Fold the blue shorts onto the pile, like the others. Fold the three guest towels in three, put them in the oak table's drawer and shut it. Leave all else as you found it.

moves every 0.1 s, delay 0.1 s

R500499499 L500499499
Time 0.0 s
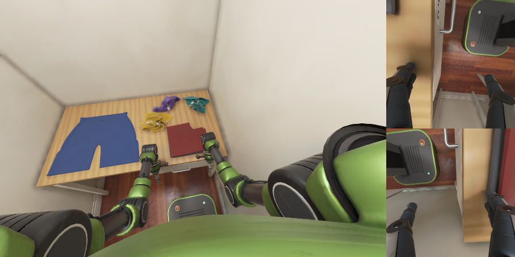C559 R527741324500600500482500598126t500425646i512574647m488574647e549653266 L442745308500600500518500402126t500575645i512426647m488426647e444653247 E489559

E508500
E529498
E559497
E593495
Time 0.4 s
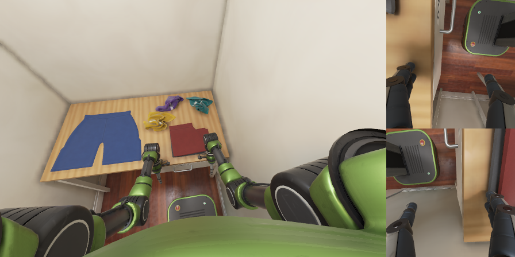C559 R536741321500600500491500600126t500425646i512574647m488574647e552653261 L450745313500600500509500400126t500575645i512426647m488426647e446653252 E495559

E622493
E643492
R500500499 L500500499 E655491
E656491
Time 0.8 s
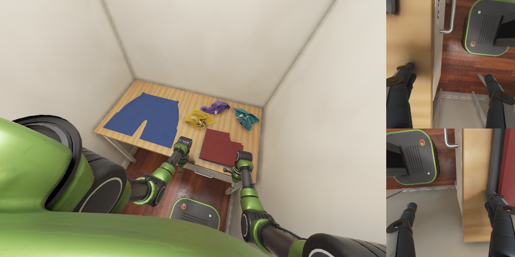C557 R578742289500600500545500589126t500425646i512574647m488574647e560653229 L500746327500600500455500411126t500575645i512426647m488426647e465653278 E527557

E646492
E625493
E596494
E560496
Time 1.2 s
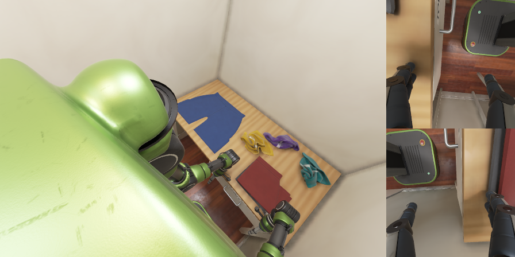C555 R597743243500600500583500555126t500425646i512574647m488574647e552654200 L548747315500600500417500445126t500575645i512426647m488426647e493654289 E556556

hold
hold
hold
hold
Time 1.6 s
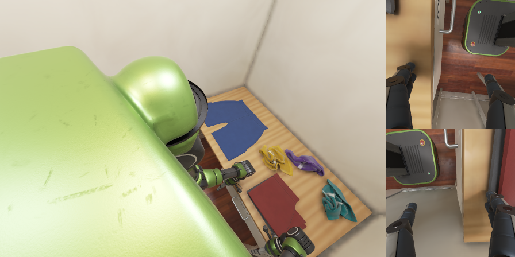C555 R598743228500600500591500542126t500425646i512574647m488574647e546654192 L560747306500600500409500458126t500575645i512426647m488426647e502654289 E565555

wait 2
R500497500501501499500t500502500i500498500m500498500 L500497500501501499500t500497500i500503500m500503500
R501493501501502498500t500511500i500489500m500489500 L500494500501502498500t500489500i500511500m500511500
R504486502503505495500t500512500i500488500m500488500 L500489500503505495500t500488500i500512500m500512500
R506480504504507493500t500511499i500489499m500489499 L501484500504507493500t500489500i500511500m500511500
R508472506506510490500t500510499i500490499m500490499 L501478500506510490500t500489500i500511500m500511500
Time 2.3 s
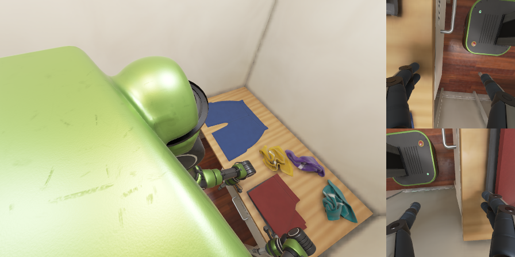C555 R598741228502600501592498540113t500434646i512564647m488564647e545654191 L561746307502600501408502460113t500566646i512436647m488436647e500654289 E565555

R511466509508513488500t500511500i500489500m500489500 L502473501508513487500t500489500i500511500m500511500
R513463511509514486500t500512500i500488500m500488500 L501471502509514486500t500489500i500511500m500511500
R515463513510516486500t500512500i500488500m500488500 L500470502510516486500t500489500i500511500m500511500
R515466515508517489500t500512500i500488500m500488500 L500471502509517489500t500489500i500511500m500511500
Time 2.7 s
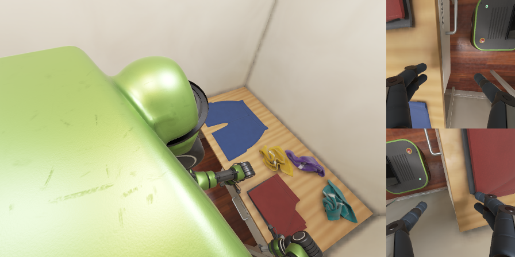C555 R603730232516598508595482526083t500449646i512549647m488549647e538655186 L562737307517598508405518474084t500551646i512450647m488450647e488655285 E565555

R516469516507519494500t500512500i500488500m500488500 L499473502508519493500t500489500i500511500m500511500
R517471518506521498500t500503500i500498500m500498500 L498474503507520497500t500489500i500512500m500512500
R518473520505522501500t500509499i500493499m500493499 L497476504507521501500t500496499i500503499m500503499
R518474522505522503500t500503500i500497500m500497500 L497476505506522502500t500486497i500511498m500511498
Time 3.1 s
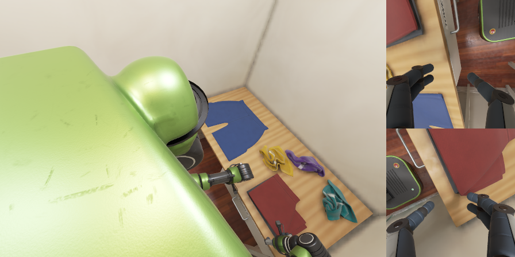C555 R609721237525596511596474504062t500460645i512539647m488539647e539655187 L562728308527596512404527496057t500538646i512463647m488463647e481655284 E565555

R518475523505522504500t500505500i500495500m500495500 L496478506506523503500t500497500i500502500m500502500
R518476524505523504500t500508499i500494500m500494500 L495478507506523503500t500487498i500511499m500511499
R517477525505523505500t500520495i500485497m500485497 L495479508507523503500t500503501i500499501m500499501
R518478526505523504500t500505500i500496500m500496500 L495479509507522503500
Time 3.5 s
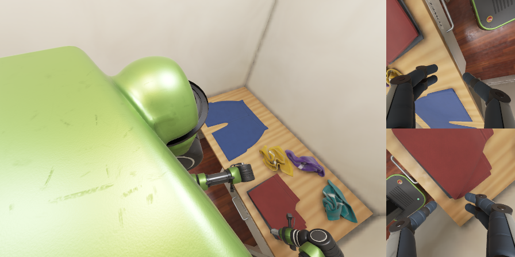C555 R614713244524597510595478479047t500469645i512532646m488532646e544655191 L561721310527596512405524522040t500528644i512471646m488471646e478655283 E565555

R518479527505523504500t500494502i500503501m500503501 L495479509507522503500
R518480527505523504500 L494480509507522503500
R518480528505523504500t500493501 L495480509507523503500
R518481528505522504500 L495480509506523503500
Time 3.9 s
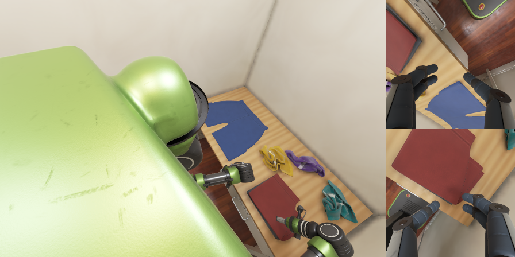C555 R620707252522597509589483457045t500469646i512531647m488531647e549654194 L560716313526596512412519543049t500534645i512468647m488468647e476654283 E565555

R518481528505522504500 L495479509506522503500
R519481527505522504500 L495479508506522503500
R519482526504523505500 L495479508505522504500
R519482526503523505500 L495479507504522505500
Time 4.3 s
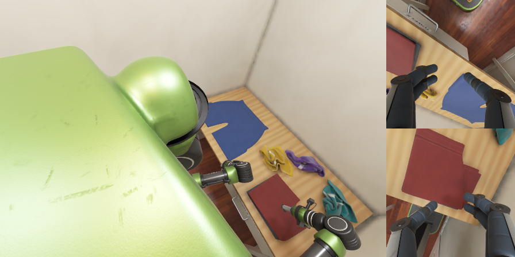C555 R626701262520598508574491434049t500466646i512532647m488532647e557652199 L559709316526596512427512567049t500534645i512467647m488467647e471653282 E565555

R520482526501523505500 L495478506502522506500
R520482526501523505500 L495478506501522507500
R520483526501523505500 L494478505500522507500
R520483526501523505500 L493478505500522508500
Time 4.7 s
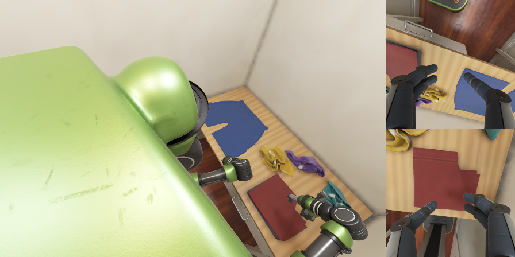C555 R633695270515599505556496417049t500466646i512533647m488533647e564649204 L557702318522597508444506583049t500534645i512467647m488467647e470653281 E565555

R520483526500523505500 L492478504500522508500
R520483526500523505500 L492478504501522508500
R520484526500523505500 L491478504501522507500
R520485526501523505500 L491478503500522507500
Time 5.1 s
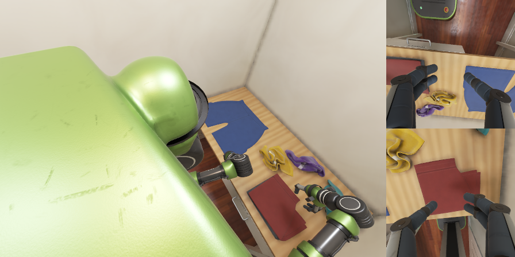C555 R639691277511599502536498407049t500466646i512533647m488533647e569645209 L555696319516599504463503593049t500534645i512467647m488467647e470653280 E565555

R520485525501523505500 L490478502500522508500
R521485525501523505500 L490478502500522508500
R520486525500522505500 L490479502500522508500
R518488523500520504500 L491481501500519507500
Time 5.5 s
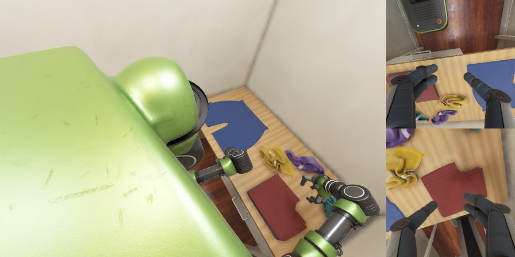C555 R646686286505600500508500400049t500466646i512533647m488533647e577639217 L552688321507600501489500599049t500534645i512467647m488467647e469653279 E565555

R515490519500517503500 L493484501500516505500
R511492514501513502500 L495488500500512504500
R507494508501509501500 L496492500500508503500
R504497504
